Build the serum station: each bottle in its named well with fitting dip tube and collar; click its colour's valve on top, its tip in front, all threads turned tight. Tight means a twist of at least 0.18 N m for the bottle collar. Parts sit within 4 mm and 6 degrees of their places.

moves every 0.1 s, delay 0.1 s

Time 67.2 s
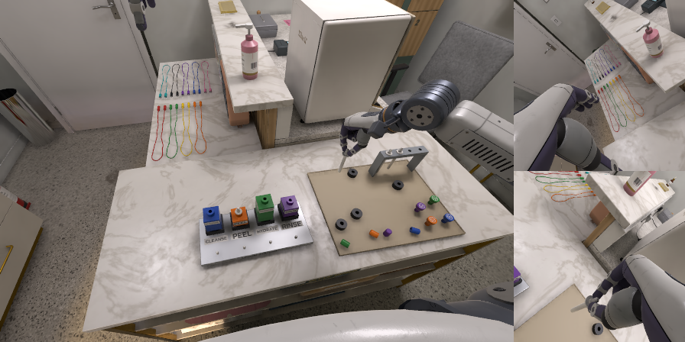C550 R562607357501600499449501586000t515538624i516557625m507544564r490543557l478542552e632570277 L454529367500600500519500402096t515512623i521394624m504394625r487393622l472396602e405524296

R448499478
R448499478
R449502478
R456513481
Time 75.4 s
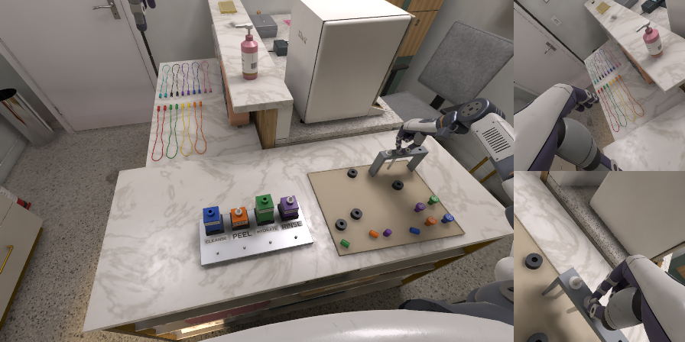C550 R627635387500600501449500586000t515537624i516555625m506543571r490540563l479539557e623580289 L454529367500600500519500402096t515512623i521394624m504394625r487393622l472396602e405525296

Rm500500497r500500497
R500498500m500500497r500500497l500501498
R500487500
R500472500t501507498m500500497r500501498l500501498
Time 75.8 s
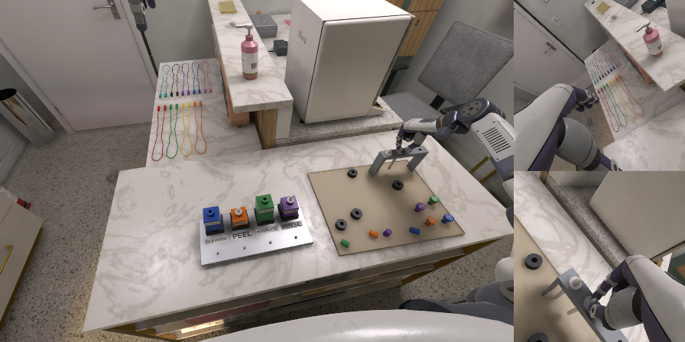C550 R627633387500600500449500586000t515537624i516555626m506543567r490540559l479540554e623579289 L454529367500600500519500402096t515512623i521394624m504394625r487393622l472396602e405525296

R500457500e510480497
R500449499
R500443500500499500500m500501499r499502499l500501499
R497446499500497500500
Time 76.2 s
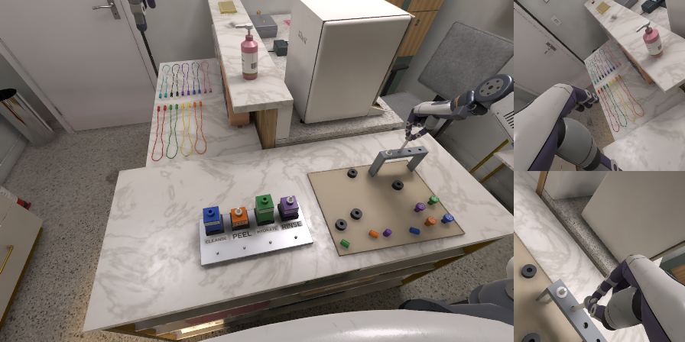C550 R627614387500600501448500586000t515537624i516555626m507544565r490541558l478541552e627571288 L454529367500600500519500402096t515512623i521394624m504394625r487393622l472396602e405525297

R484457494500493500500
R468472488499490500500
R455487484499489500500
R450495481500491500500
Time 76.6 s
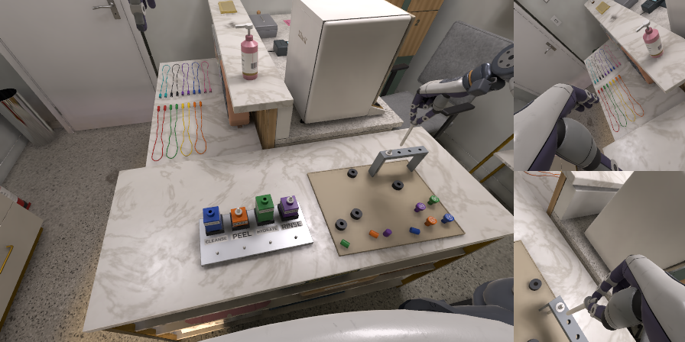C550 R616600383501600500438500579000t515537624i516555626m507545564r490543557l478541552e629568286 L454529367500600500519500402096t515512623i521394624m504394625r487393622l472396602e405525296

R447499480500492501500
R447500481500492501500
R447500481500492501500e503498495
R447500481500492500500e502498497
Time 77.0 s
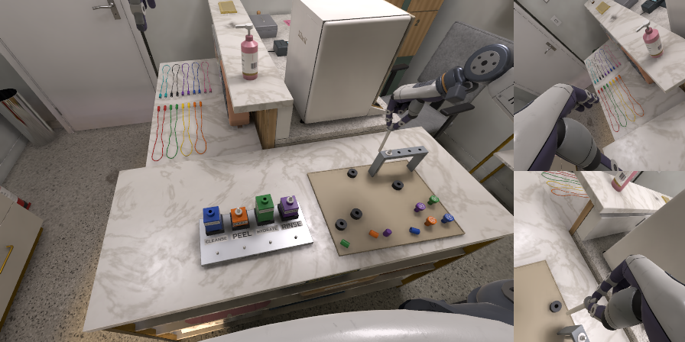C550 R594600375501600501430500571000t515537624i516555626m507545564r490543557l478541552e631567282 L454529367500600500519500402096t515512623i521394624m504394625r487393622l472396602e405525296

R447500481500492500500
R446500481499492501500
R447500481499492501500
R448500481500493501500
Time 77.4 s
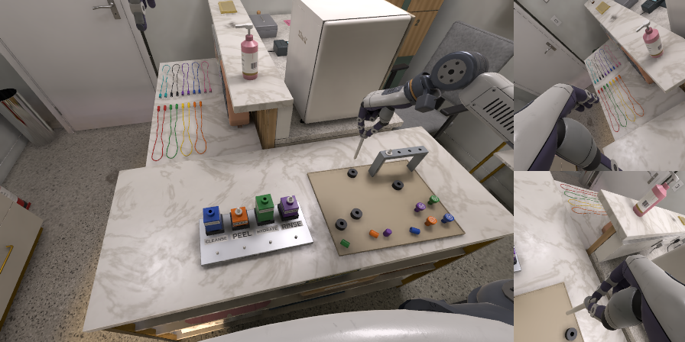C550 R575600368501600500423500564000t515537624i516555626m507545564r490543557l478541552e630568283 L454529367500600500519500402096t515512623i521394624m504394625r487393622l472396602e405525297

R447500480500492501500
R447499480500492500500
R447499481500492500500
R447500481500492500500
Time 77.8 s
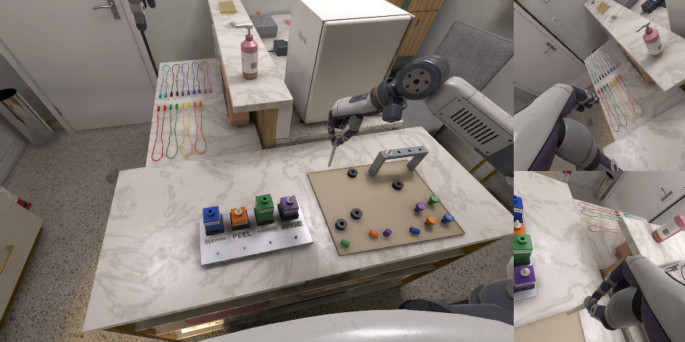C550 R550600359501600501416500554000t515537624i516555626m507545564r490543557l478541552e624575290 L454529367500600500519500402096t515512623i521394624m504394625r487393622l472396602e405525297

R448500481500492501500
R448500481500492501500
R447500480499493501500
R447500480499493500500
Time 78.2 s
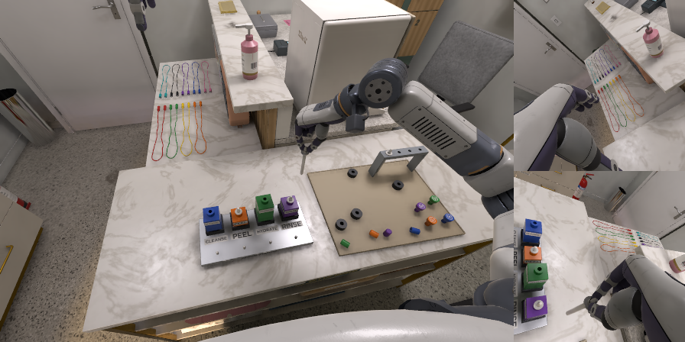C550 R528600352500600500410500544000t515537624i516555626m507545564r490543557l478541552e614581300 L454529367500600500519500402096t515512623i521394624m504394625r487393622l472396602e405525296

R447499481500492500500
R447500481500492500500
R448500480500492500500
R448500480500492500500
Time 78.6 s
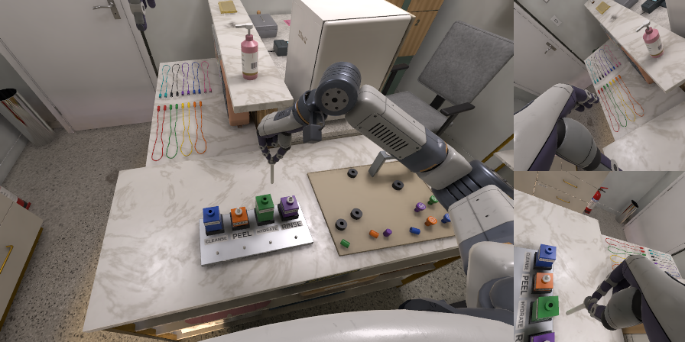C550 R507600344500600500406500534000t515537624i516555626m507545564r490543557l478541552e599586310 L454529367500600500519500402096t515512623i521394624m504394625r487393622l472396602e405525296

R447499480500492500500
R447500481500493501500
R447500481500493501500
R449502481500492500500
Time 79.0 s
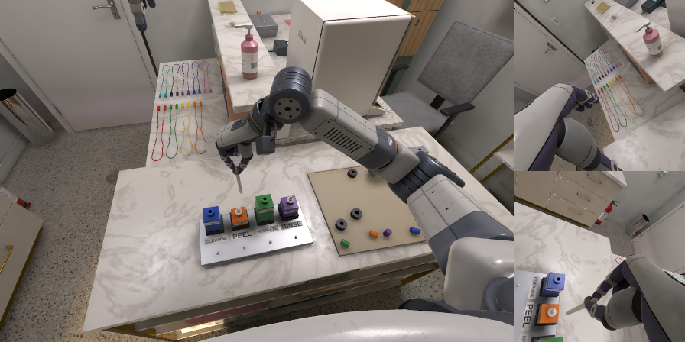C550 R485599336500600500403500524000t515537624i516555626m507545564r490543557l478541552e580589318 L454529367500600500519500402096t515512623i521394624m504394625r487393622l472396602e405525296

R455512483500493500500
R464524487501495501500
R478530492500497501500
R492527497
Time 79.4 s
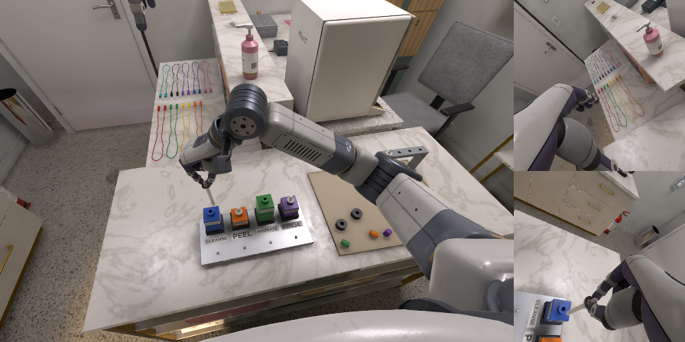C550 R470606331500600501401500516000t515537624i516555626m507545564r490543557l478541552e569591320 L454529367500600500519500402096t515512623i521394624m504394625r487393622l472396602e405525296

R500517500500500500500
R502507500
hold
hold
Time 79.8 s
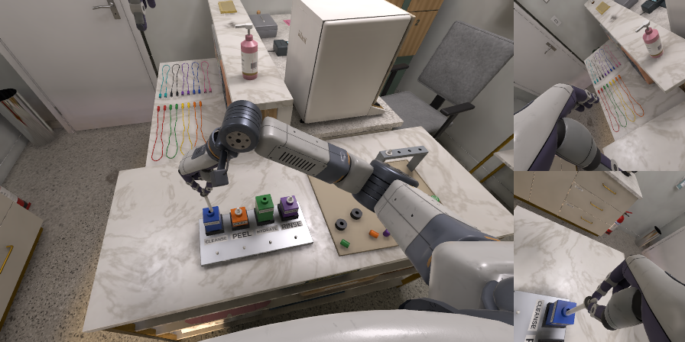C550 R469612330500600500401500516000t515537624i516555626m507545564r490543557l478541552e568595318 L454529367500600500519500402096t515512623i521394624m504394625r487393622l472396602e405525296

R497501501
R495503502
R496505502
R498507501
